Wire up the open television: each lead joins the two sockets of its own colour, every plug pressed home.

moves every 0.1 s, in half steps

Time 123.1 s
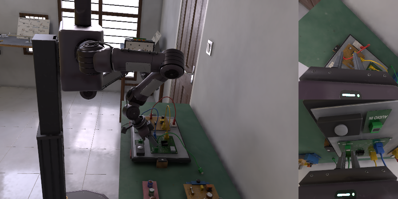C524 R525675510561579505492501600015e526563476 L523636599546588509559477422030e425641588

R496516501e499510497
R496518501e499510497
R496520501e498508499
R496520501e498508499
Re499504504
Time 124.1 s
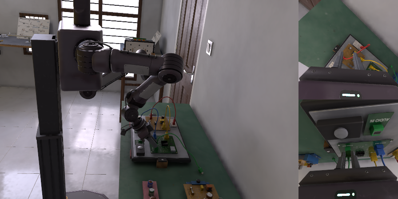C524 R525676510563577505492501600015e526567474 L523636599547588509558477422030e425641588

R497500501500500500500
R497496501
R497494501
hold
hold
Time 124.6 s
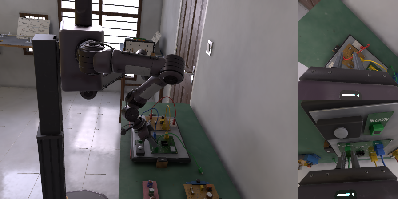C524 R525676510563578505492500600015e526567474 L523636599546588509559477422030e425641588

hold
hold
R497498501500500500500
hold
hold
hold
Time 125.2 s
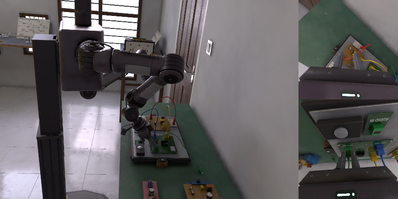C524 R525676510563578505492500600015e526567474 L523636599546588509559477422030e425641588

hold
hold
hold
hold
R497498501500500500517
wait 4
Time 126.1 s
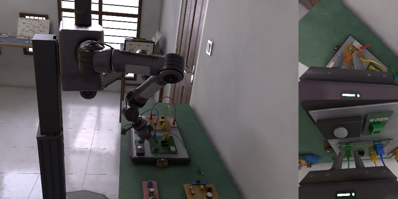C524 R525676511563578505492500600032e526567474 L523636599546588509559477422030e425641588

hold
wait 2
R496498501
R491490501497500503500
R485480499492502505500
R477470500488504510500
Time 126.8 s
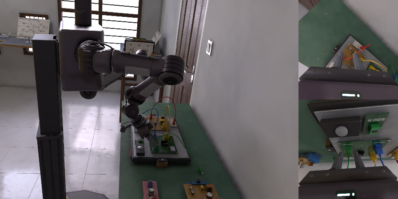C524 R523674510560580501493504600032e526568473 L523636599546588509559477422030e425641588

R470466500483506517500e499492521
R475466499479512518500e507474551
R485470501476516515500e504470565
R501476504477518511500e499470555
R518476509482520508500e496462539
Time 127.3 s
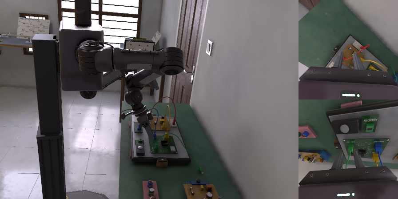C524 R519666511548585480502521598032e527562484 L523636599546588509559477422030e425641588

R535470515493522508500e493442519
R549462518503524510500e489422496
R552450515514524514500e485422452
R547440511524522515500e483438407
R540436502531524515500
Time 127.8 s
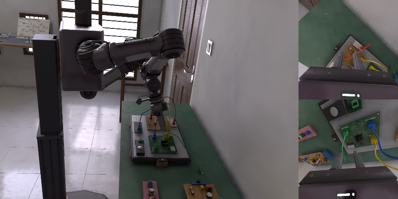C524 R532654515533591477521517596032e523544477 L523636599546588509559477422030e425641588

R533436491532526516500
R526432488531528514500
R519430488526532510500
R517434495516530508500
R514442503509524505500
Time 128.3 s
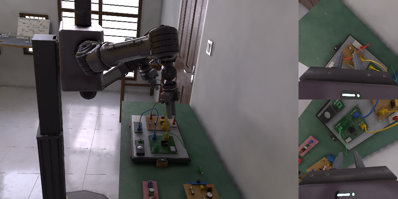C524 R540635512517598495547496588032e514539450 L523636599546588509559477422030e425641588

R510458508503516503500
R508472507499510502500
R502486505497504501500
hold
hold
hold
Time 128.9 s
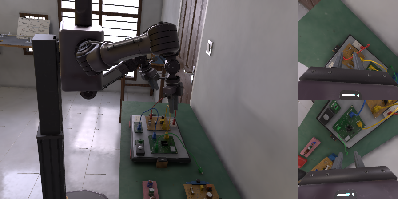C524 R541630514516599494553497585032e514537451 L523636599546588509559477422030e425641588

hold
hold
R497500501
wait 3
B500497497
B500489490
B500478480
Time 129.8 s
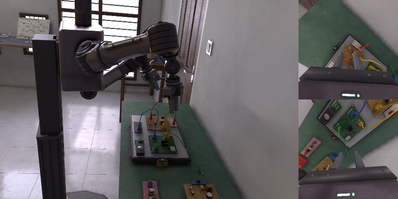C524 R541630512516599493554497584032e513537448 L524636597547588508557477421030e426641586

B499468471
B498459463
B498452456
B498447451
B497444449
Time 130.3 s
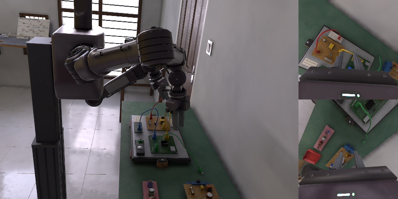C524 R543630475514599492564497576032e505537412 L537636562547588503547477415030e439641562

B497444448
B497446449
B497449453
B498454458
B498462464
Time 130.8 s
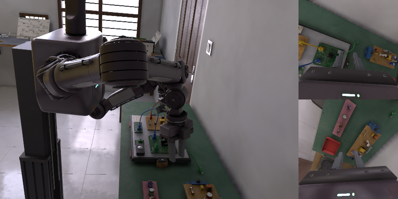C524 R535630423513599489578497563032e487537370 L546636510547588494530478407030e450641529

B499471472
B499481482
B500491492
hold
hold
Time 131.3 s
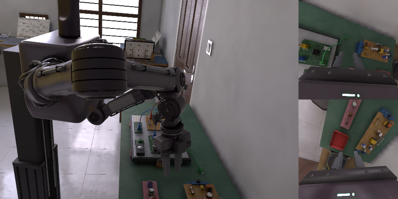C524 R529630404512599488582497557032e480537358 L546636489546588490523478405030e452641517

hold
hold
hold
hold
hold
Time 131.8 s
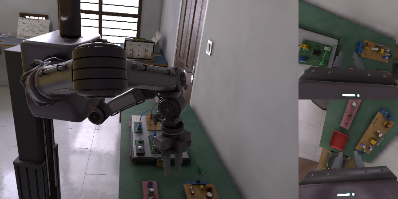C524 R530630404512599488582497557032e480537357 L547636489546588490523478405030e452641518

hold
L503504503496494501511
L508512501489484502500
L516520497483472505500
L523526496478462507500
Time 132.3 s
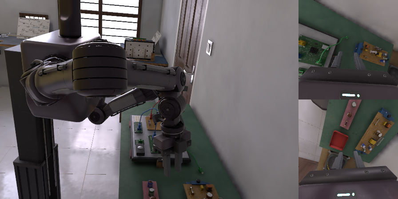C524 R530630404512599488582497557032e480537357 L549639489546588489535471411041e453641518

L531530496471450511500
L538534495467440514500
L541534494469436514500
L541534494471434515500
L540532495475434516500
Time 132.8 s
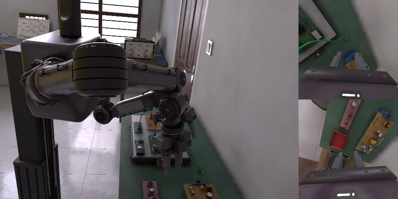C524 R530630404512599488582497557032e480537357 L560648487541591488579459454041e461640519

L540532495481434518500
L538532495485434518500
L538534495489434517500
L534542495494436517500
L529554496496438516500
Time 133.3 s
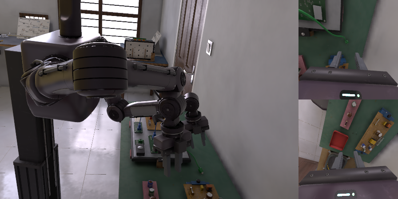C524 R530630404512599488582497557032e480537357 L571659485529596499595472515041e477636520

L523568496500442513500
L518574498503448510500
L511568500504460508500
L506558500502472505500
L502540501502484501500
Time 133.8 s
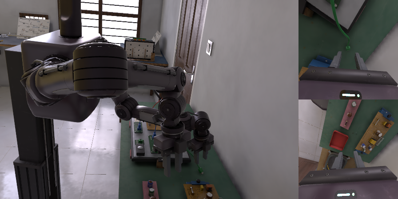C524 R530630404512599488582497557032e479537357 L576678485517598511582480554041e485631515

L499522502502494501500
L499510502
hold
hold
hold
L499506504498498499500
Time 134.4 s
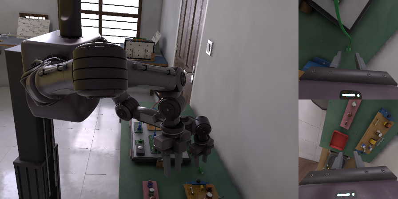C524 R530630404512599488582497557032e479537357 L576681485516598512580480556041e486631514

L502514505
L504524506497498501500
L506528506496496501500
L504530506
L501526504
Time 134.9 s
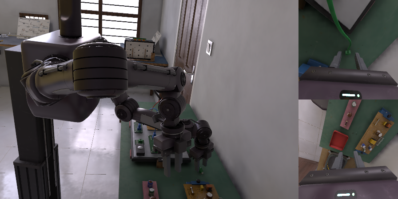C524 R530630404512599488582497557032e479537357 L578687486515598510579482559041e485631511

L499516504500500500500
L497510501
L499504502
hold
hold
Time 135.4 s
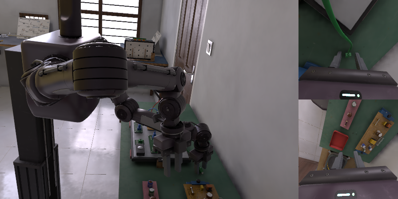C524 R530630404512599488582497557032e479537357 L578691486515598510579482559041e486630510

L497498501500500500460
hold
hold
hold
hold
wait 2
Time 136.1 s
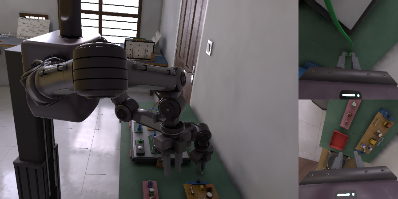C524 R530630404512599488582497557032e479537357 L578691486515598510579482559016e486630510

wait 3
L497490501
L497482501
L499476502
L497474503
L497478503
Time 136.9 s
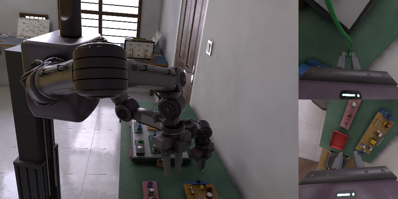C524 R530630404512599488582497557032e479537357 L578687486515598510579482559016e486630511

L497486503
L499490502
L499496502
hold
hold
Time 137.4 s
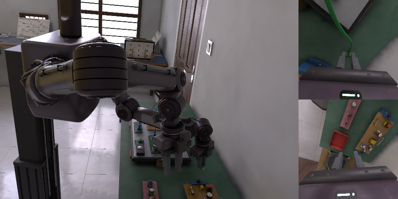C524 R530630404512599488582497557032e479537357 L578685486515598510579482559016e486630512

hold
R497494501
R497484501e504488501 L497500501e501486498
R497476501e506476502 Le500474494
R497470503e505470504 Le500466489
R497468503e505468504 Le502464488
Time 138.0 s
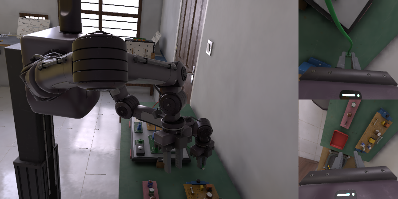C524 R530625404512599488582497557032e479532357 L578685486515598510579482559016e486626511

R497464501e506466502 Le502460488
R497464501e506466502 Le505460487
R499468502e506470502 L497498501e504462489
R497474501e505476504 Le505468491
R497480503e503482503 L499496504
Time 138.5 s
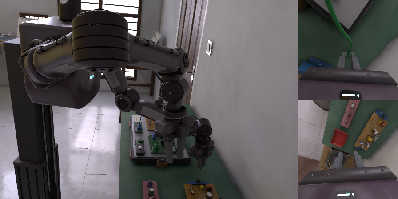C524 R530617404512599488582497557032e479523357 L578685486515598510579482559016e485617509

R497488503
hold
hold
L497498501
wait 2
L497492503
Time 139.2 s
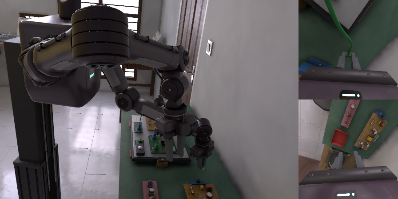C524 R530616404512599488582497557032e479522357 L578684486515598510579482559016e486616509

L495482502498502499500
L488468504498508499500
L478456507498512499500
L466446511499522497500
L450442514499534497500
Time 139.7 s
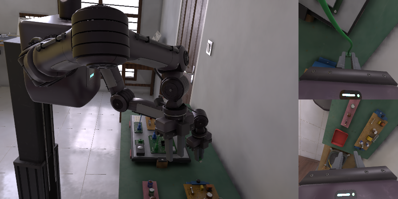C524 R530616404512599488582497557032e479522357 L572674487518598506586481548016e480620514

L434448517501544496500
L423460519503552492500
L413476522504560489500
L408488524507564488500
L406496523512564485500
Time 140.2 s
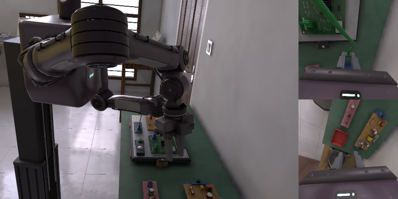C524 R530615404512599488582497557032e479522357 L553666492527596499596473503016e455627526

L406500523514564484500
L406502523517564483500
L408502524520562480500e409460592
L414500526524560481500e443442628
L423500531528558482500e478428641
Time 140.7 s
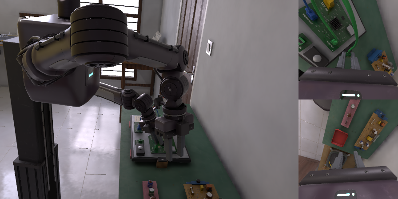C524 R529615404512599488582497557032e480522357 L526666499543590496570463438016e429618551

L438502541532556482500e513418641
L450502550536554483500e549404635
L459502560538550484500e571398615
L467504569538546482500e565408585
L465506566535538479500
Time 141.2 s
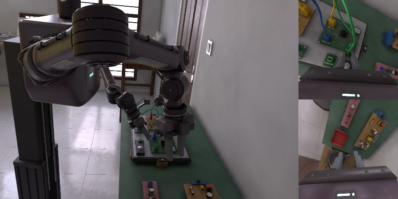C524 R530616404512599488582497557032e480522358 L514667514557582500526483405016e440592584

R496498499 L463508561532532477500
L464510551527524478500
L469512538520516480500
L479510522514510484500
L488508510508506490500
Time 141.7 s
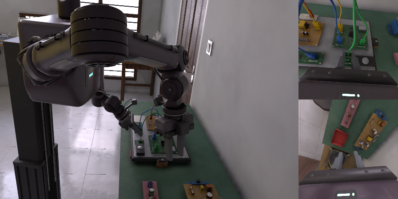C524 R529615404512599488582497557032e480522357 L506670525571571504506499400016e440587587

L494506504
L497502501
hold
hold
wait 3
L499500497
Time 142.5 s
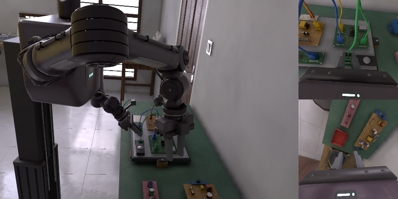C524 R530615404512599488582497557032e480522357 L506670525571570504506500400016e439587587

hold
hold
hold
L498502499
L497506497
L497508497502500501500
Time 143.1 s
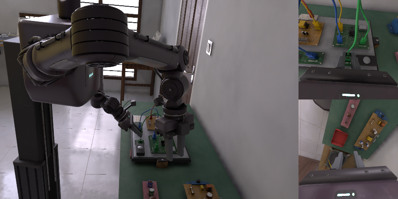C524 R530615404512599488582497557032e480522357 L506671525571570504506500400016e439588586

L499510497
L498510499
L498510499
L498510499
L498510499
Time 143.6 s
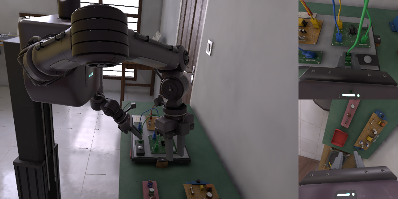C524 R530615404512599488582497557032e480522357 L506674524571570505506501400016e438590585

L498510499
L496512501
L496514501
L496518499
L496522499
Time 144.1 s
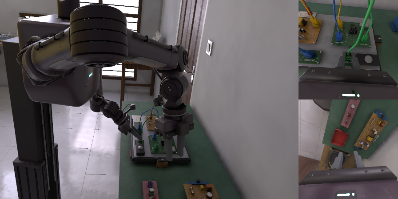C524 R529615404512599488582497557032e480522358 L506676524572569505507501400016e437591584

L496524499
L496524499
hold
hold
hold
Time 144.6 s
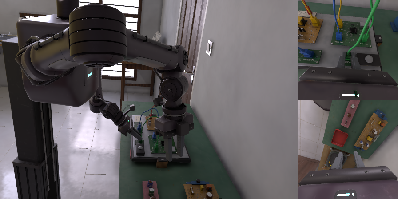C524 R529615404512599488582497557032e480522358 L506677524573569505507500400016e437592584

L496510499501500503500
L496500499500500500500
L496496499
L499494497
hold
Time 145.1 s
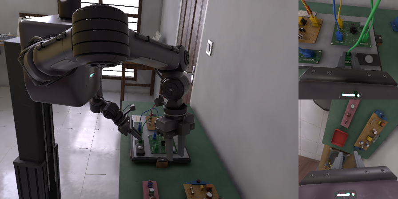C524 R530615404512599488582497557032e480522357 L506677524572569505507501400016e437592584

hold
hold
hold
L498498499500500500500
hold
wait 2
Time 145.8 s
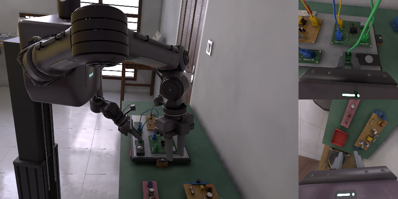C524 R530615404512599488582497557032e480522357 L506677524572569505507501400016e437592584

hold
hold
hold
hold
L498498499500500500517
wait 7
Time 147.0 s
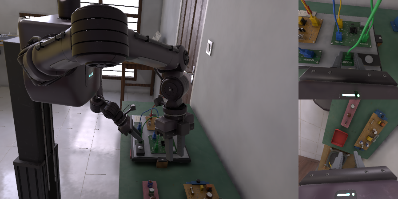C524 R530615404512599488582497557032e480522357 L506677524572569505507501400033e437592584

L496498499
L490490498501500503500
L482482498501500504500
L471474498501500509500
L463468503499498515500
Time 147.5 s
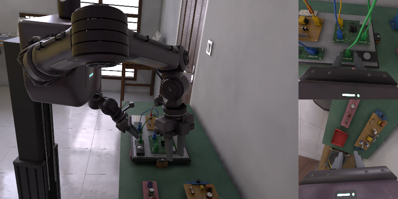C524 R530615404512599488582497557032e480522357 L501672524568573506507501400033e437590585

L456468516493496512500
L455474530487496508500
L458484551479498505500
L470490566471498502506
L485490576466500505500
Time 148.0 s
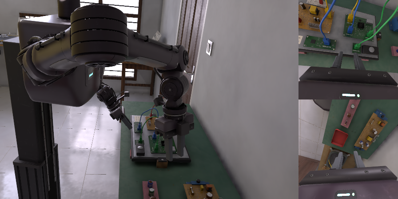C524 R530615404512599488582497557032e480522358 L492667535563577495510486401033e450565595

L500486583467504509500
L513478586471508515500
L525468584474510520500
L534464576480512525500
L540466566490516528500
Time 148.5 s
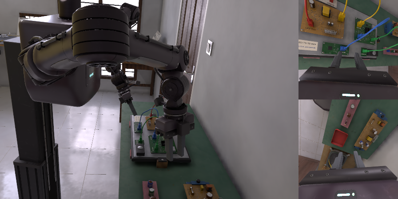C524 R530616404512599488582497557032e480522357 L498660559546583468506462408039e477532588

L547472553501520528500
L550474544509522529500
L551476536516524527500
L549474530519524524500
L533466538523520519500e512458460
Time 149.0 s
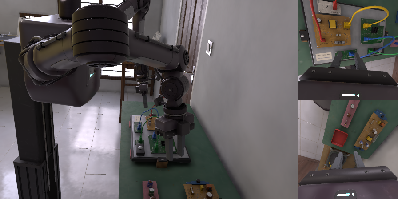C524 R530616404512599488582497557032e479522357 L511653571517595472494473404039e489515573

L518456549526512511500e483454477
L500444564527504501500e457450491
L485438576527500495500e435448498
L476438577524494487500e416456510
L470444572518490481500e405466516
